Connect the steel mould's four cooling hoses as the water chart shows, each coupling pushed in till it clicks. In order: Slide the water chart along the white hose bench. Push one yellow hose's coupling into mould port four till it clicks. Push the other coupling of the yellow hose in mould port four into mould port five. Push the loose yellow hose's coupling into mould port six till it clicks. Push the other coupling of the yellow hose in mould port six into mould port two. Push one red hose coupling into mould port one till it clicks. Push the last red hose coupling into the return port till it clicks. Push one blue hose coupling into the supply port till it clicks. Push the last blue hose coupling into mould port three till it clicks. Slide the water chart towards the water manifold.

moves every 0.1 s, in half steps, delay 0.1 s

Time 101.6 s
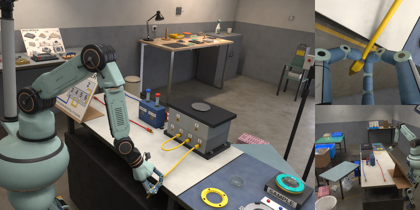C524 R515691469559580497557455431004t500482632i505502632m495505632e452561491

Rt500520486i477488475m523484474
hold
Rt500517489i480490480m521486479
Rt500515491i482491483m518487482
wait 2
R500492500
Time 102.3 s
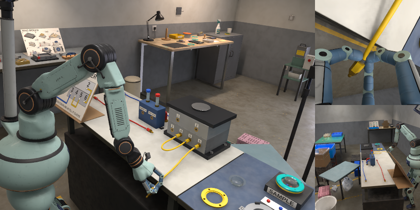C524 R515691469559580497557455431004t500483632i505502632m496505632e452561491

R500482500
R500472500500496500500
R502468499500490502500
R508472500499486504500
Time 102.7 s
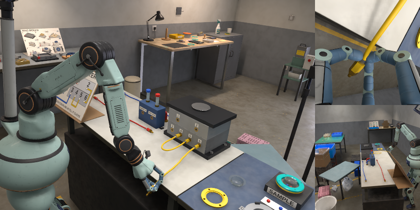C524 R515687469559581498559455433004t500483632i505502632m496505632e449557491

R512480503501484504500
R512484503501482504500
R514484503499480504500
R516484504499476504500
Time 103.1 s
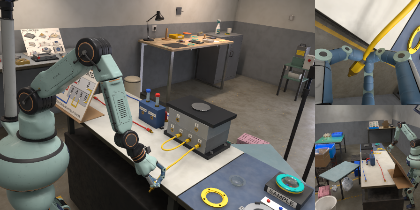C524 R517682470556582505568457441004t500483632i505502632m496505632e447555490

R519484505499472504500t500516490i481490482m520486481
R521486505499472506500i482491483m519487482
R525486508497468505500
R534478513496456507500t500515490
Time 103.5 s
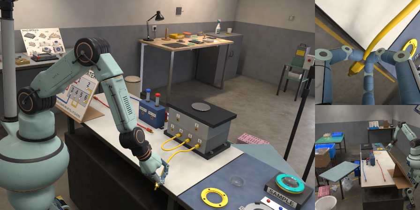C524 R521679471551585515581459457004t500483632i505502632m496505633e447556489

R542472515494444509500t500517489i480490480m520486479
R544472515491438510500t500519487i478489477m522485476
R544472515491438510500t500521486i476488474m524484473
R542472515491440510500
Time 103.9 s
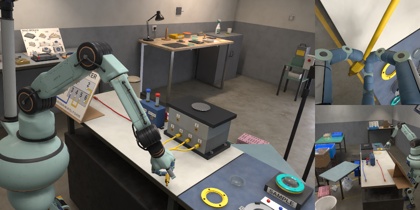C524 R529673475535589529593464497003t500483632i505502632m496505632e451561488

R542472515490438508500t500520485
R544472515488438505500t500520485i476487474
R543472517489440503500
R545470518487438503500
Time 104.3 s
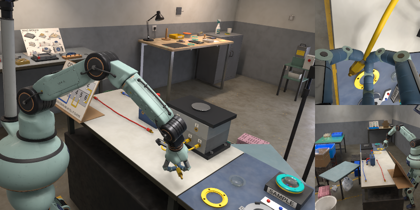C524 R538667478515593533586471543003t500483632i505502632m496505633e458572489

R545470519487438501500m525483472
R542472523488440499500i476487473
R537474526488438497500t500521485
R531478534488438497500
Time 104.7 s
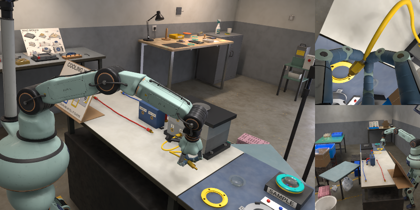C524 R546660482499596527556478580003t500483632i505502632m496505633e466587491

R524484545487440495500
R514488557489440493500
R505490569489440493500
R496496580490440491500
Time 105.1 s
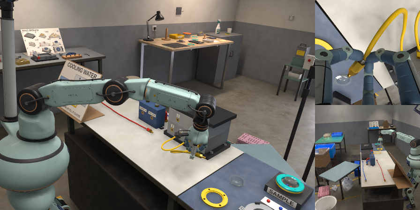C524 R550657492493598516513485598003t500483633i504502632m495505633e469593500

R491498586492442492500
R483500591492444492500
R481504590494446490500
R481504590497446489500
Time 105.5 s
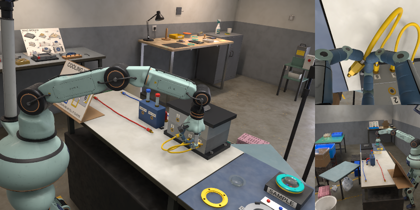C524 R548657511494600506469492595003t500483633i504502632m495505633e465578514

R483504582497450489500
R492502566496456491500
R501504544498462493500
R508506525500470494500
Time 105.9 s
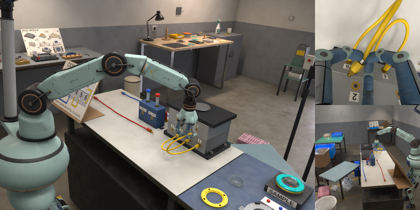C524 R545658527500600502437498578003t500483633i504502632m495505633e462572522

R509504515501480496500
R504502507500490498500t500521484
hold
Rt500520485i478488475m524484474
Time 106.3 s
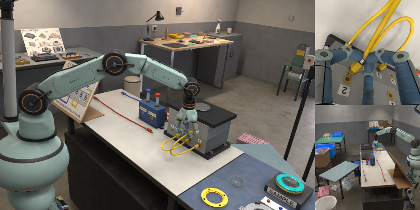C524 R547659530503600502427500568003t500483633i504502632m495505633e462573523

Rt500516489i481490481m520486480
R502498500i482490482m520486481
R506494501503496497500
R507490504505494495500
R507494506503496497500t500517488i481489480m521485479
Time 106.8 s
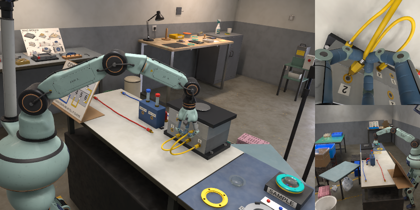C524 R548657530505600504426501567003t500483633i504502633m495505633e462572523

R506502508t500519486i479488477m523484476
R506508510t500518487i479489478m522485477
R506508510t500516489i482490482m520486481
R506504508
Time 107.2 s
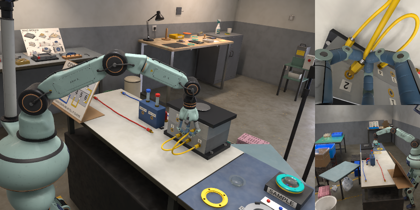C524 R549658532505600504425501566003t500483633i504502633m495505633e462574524

R506500508t500518488i480489479m522485478
R505500505t500516489i482490482m520486481
Rt500518488i480489479m522485478
Rt500520486i478488476m524484475
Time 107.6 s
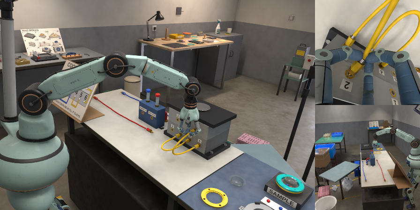C524 R550658532505600505425501566003t500483633i504502633m495505633e463575524

Rt500522484i476487472m525483471
R503500503
R507500506t500521484i476487473
R508500508502502499500m525483472
R508500510508502492500
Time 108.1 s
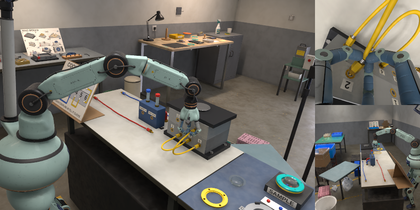C524 R550658533505600505425501566003t500483633i504502633m495505633e463576524

R503500505514502485500
R501498502517500480500
R501498502519500480500
R501498502519500480500
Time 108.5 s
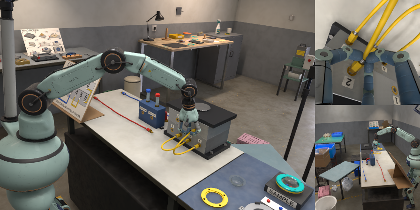C524 R551659534517597515426502567003t500483633i505502633m496505633e459567521

R502498500517500480500
R501498502511500488500
hold
hold
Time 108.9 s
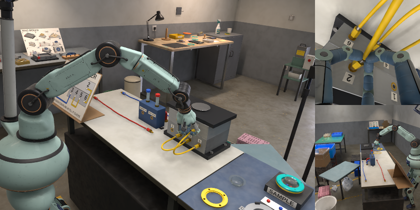C524 R551658534527593525426503567003t500483633i505501633m496505633e456563519

R503498503
R505498503500502502500
R508498508
R513498514500500500500
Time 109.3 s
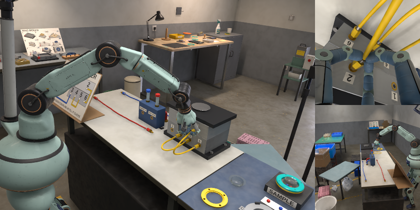C524 R551658534526593524427503568003t500483633i505502633m496505633e457564519

R518498517
R520500519
R516502518
R515498514
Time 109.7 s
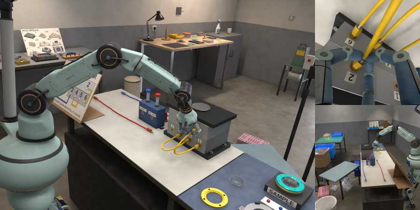C524 R553658535526593524427502568003t500483633i505502633m496505633e458565520

R510498511
R503498505
R500500500t500521484
R498500500m525483472
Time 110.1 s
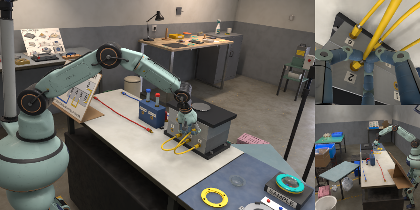C524 R552658535526593525427503568003t500483633i505501633m496505633e457564520

R498500500
hold
Rt500520485i476488475m524484474
Rt500517489i480490481m520486480
Rt500516489i481491482m519487481
Rt500511493i489495489m511491488
Rt500500498i505504497m495500497
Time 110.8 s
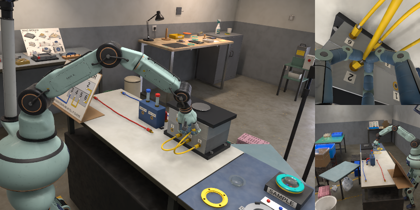C524 R552658535526593524426503568003t500483633i505501633m496505633e457564520

Rt500492501i516511500m483507500
R497498497t500491500i518511501m482507501
R495494497t500491500m483507501
R492492498t500497499i506504500m492504500
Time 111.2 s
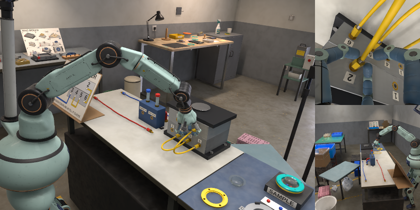C524 R552658534526593525427503568033t500474633i521512633m480512633e457563519

R485484500i501501500m498501500
R478474505t500501500
R468462513500504500500
R459458525500508502500
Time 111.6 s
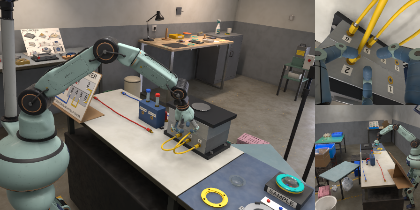C524 R547652536527593524427503569036t500474632i522513633m477513633e452557520

R446470544499516504500
R431488561499526506500
R427504560499538506500
R426514556500548508500
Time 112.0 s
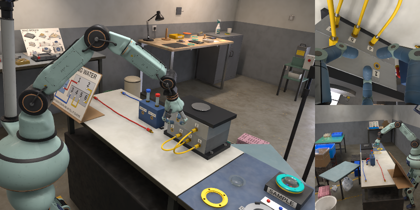C524 R533649547528594518442501582036t500474633i522513633m477513633e441547527

R428518550500552508500
R429520546501554511500
R429522544503554511500
R431522545502554509500
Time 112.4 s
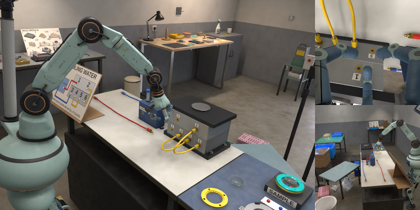C524 R517654557527596508480498598036t500474633i522513633m477513633e433542534

R433522545504554509500
R435524545506556510500
R444526550506556510500
R457528557506556508500
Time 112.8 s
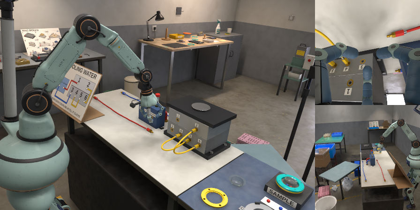C524 R503659567523597500521495598036t500474633i522513633m477513633e429541540

R477534568506556508500
R496536573507552506500
R515534570507542504500
R526530562505534503500
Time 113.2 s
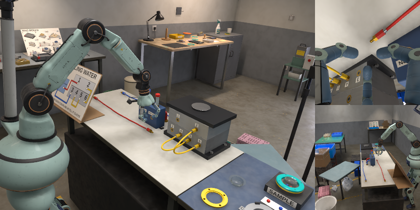C524 R501666582518598497556492582036t500474633i522513633m477513633e434549550

R525522548504524501500
R516514533504516501500
R509506515
R503502503
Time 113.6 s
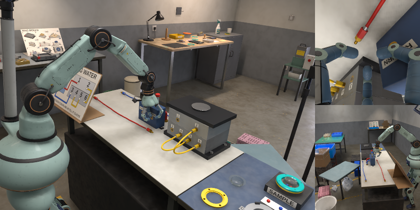C524 R505670590516599496567492574036t500474633i522513633m477513633e438555554

hold
hold
R495516503500504500500
R486536505500506500500
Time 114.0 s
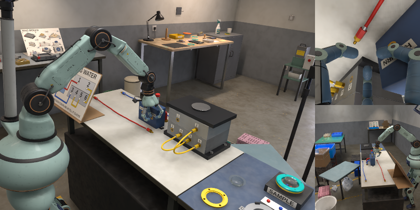C524 R505671590517599497568491573036t500474633i522513632m477513633e438556555

R480552505500508500500
R478560507500510500500
R484554506500508500500
R493542502
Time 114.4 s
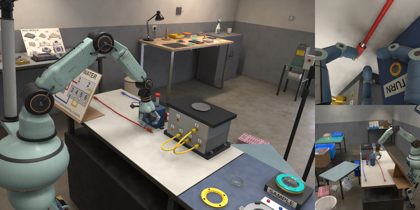C524 R501683591516599495572491569036t500474633i522513632m477513633e440561559

R498534500
R498528500
R500516500
hold
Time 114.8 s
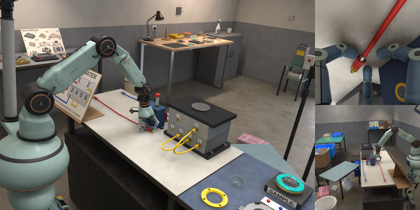C524 R500689591516599495572491569036t500474632i522513632m477513633e442564560

hold
Rt500504500i496498500m504498500
hold
Ri496498501m504497500
Rt500503501i496497501m504497500
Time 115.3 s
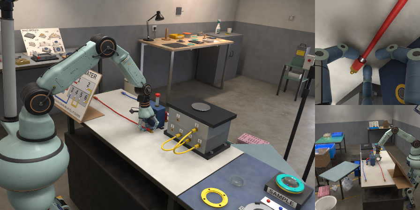C524 R500689591516599495572491568029t500477632i519511632m481511633e442564560

Ri496497500m504497500
Rt500503501i496497500m505498500
Rt500498500i496497500m505498500
Ri496498500m505497499
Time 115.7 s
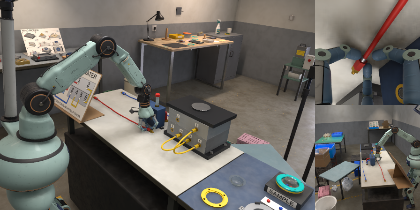C524 R500689591516599495572491568020t500480633i514508633m485509633e442564560

Ri496498500m505496499
Ri496498500m504496500
Ri496497500m504497500
Ri496497500m505496500
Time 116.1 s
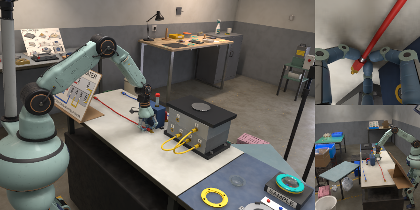C524 R501689591516599495572491569015t500478632i510506633m489507633e442564560

Ri496497500m505496499
Ri496498500m505496499
Rt500505499i496498497m505496496
Rt500512494i487493487m514491486
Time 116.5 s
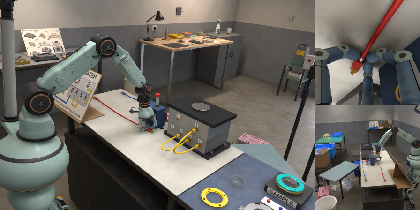C524 R500689591516599495572491569010t500477632i506503633m492506634e442564560

Rt500520488i479488477m523486475
Rt500521487i477488475m524484473
Rm522484476
Rt500518489i479489479m521485478
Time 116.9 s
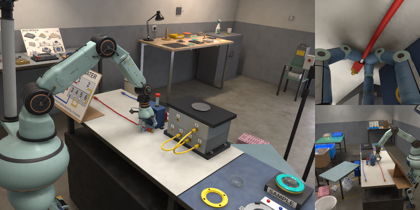C524 R500689591516599495572491569005t500482631i504501631m495506631e442564560

Rt500515492i482491484m517487484
Rt500514492i482491484
hold
hold
R500492500
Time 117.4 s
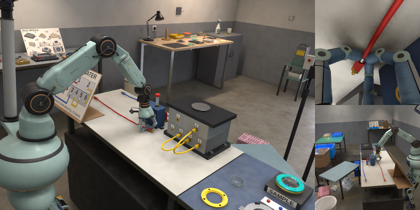C524 R500689591516599495572491569005t500482631i504501631m496506632e442564560

R502482500
R502472500500498500500t500515491
R503468497499494498500
R515470483492490492500
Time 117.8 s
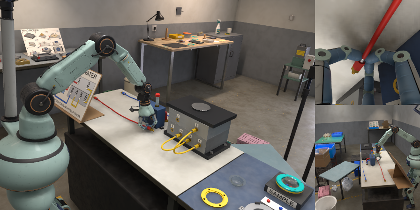C524 R501684591517598496571491569005t500482632i505501632m496506632e440561559

R529478466486488490500
R546486439491494496500
R558490418499500504500
R558478409502494509500
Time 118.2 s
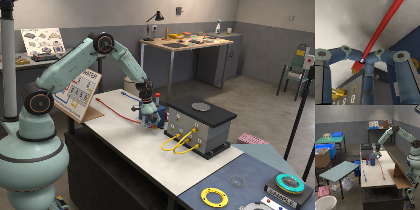C524 R509680581521597490567493574005t500482632i505501632m496506632e443560553

R553460412502482509500
R542442424500468506500
R533434436497454503500
R528434447496446499500t500516491i481490482m518486482
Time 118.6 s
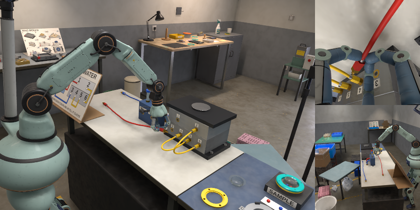C524 R519670563517598495553495585005t500482632i505501632m496506632e444554541

R521442456498444500500t500517489i479489479m520485479
R515456467498442500500t500519487i477488476m522483475
R510470476498440501500t500520486i476487474m523483474
R504482483496438501500
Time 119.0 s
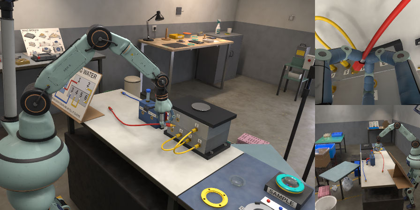C524 R523659554518598501512497599004t500482632i504501632m496506632e442550535

R501490488498438501500
R498498491498438501500
R499502496498440501500t500520486
R500502498498448501500
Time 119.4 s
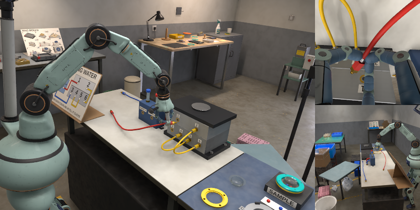C524 R523657552514599508461498592004t500482632i504501632m496506632e442549532

R503502503498456501500
R510504509498466501500
R514504512500478500500m523483473
R508504508500488500500
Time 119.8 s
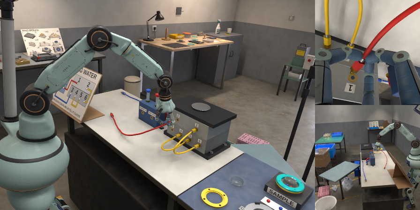C524 R525658553512599510439499580004t500482632i504502632m496506632e445552532

hold
hold
hold
hold
hold
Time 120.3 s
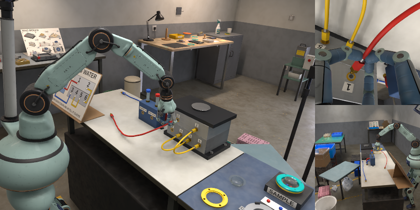C524 R525658554511599510437499578004t500482632i504501632m496506632e445552533

Ri476487474
R502498500500498500500
R505496503500492498500
R509494506502488499500
R507496504502492499500
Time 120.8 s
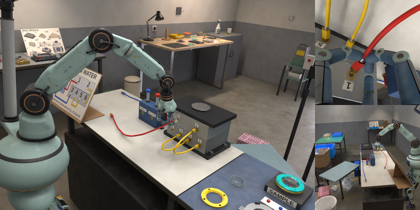C524 R526657555511599512433499574004t500482632i504501632m496506632e446553533

hold
hold
hold
hold
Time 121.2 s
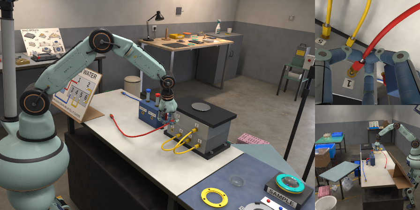C524 R527657555512599512432499574004t500482632i504501632m496506632e446553532

R501500504498498501500
R504500507497496503500
R506504510
R506506510
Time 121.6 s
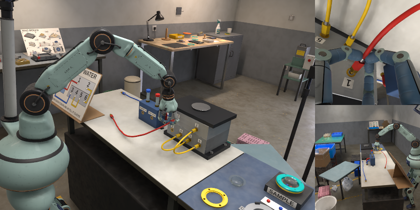C524 R527658556510599511431499573004t500482632i504501632m496506632e447554533

R506504508
R509500506
hold
R503500505
